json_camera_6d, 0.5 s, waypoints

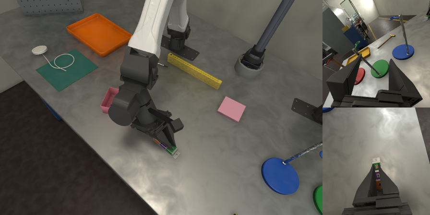R 29 106 531, 36 79 49, -65 59 -47, 11. L 491 118 442, -74 62 -26, -46 -18 87, 75. Camera 1333, 7 -56 -83
{"right": {"position": [0.029, 0.106, 0.531], "rotation": [0.665, 0.151, -0.731, -0.653, 0.591, -0.472], "gripper": 0.011}, "left": {"position": [0.491, 0.118, 0.442], "rotation": [-0.488, -0.764, -0.423, -0.463, -0.184, 0.867], "gripper": 0.075}}

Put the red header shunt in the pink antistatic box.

{"right": {"position": [0.030, 0.107, 0.532], "rotation": [0.665, 0.149, -0.731, -0.654, 0.589, -0.475], "gripper": 0.011}, "left": {"position": [0.491, 0.118, 0.442], "rotation": [-0.488, -0.764, -0.423, -0.464, -0.184, 0.867], "gripper": 0.075}}
